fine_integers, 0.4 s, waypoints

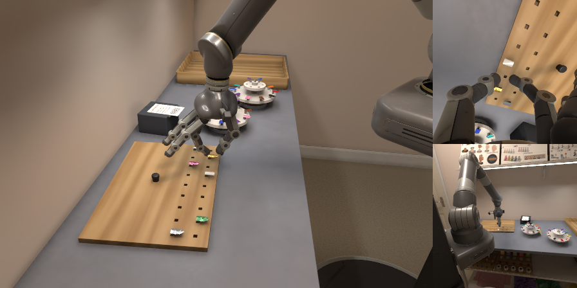R 486 334 99, 2 4 -100, 49 87 4, 15, tips 0 -20 176, 30 124 157, 0 18 178, -30 125 157. Base. Camera -113 880 580, 63 -59 -50, -67 -74 2
48572,33423,9939,7880,30310,634,1546,0,-2049,17567,3034,12436,15663,0,1827,17799,-3034,12472,15669,0,0,0

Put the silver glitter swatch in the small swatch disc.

41124,46414,8070,10465,29345,940,1560,0,-2044,17574,3034,12408,15685,0,1826,17817,-3034,12459,15693,0,1,2
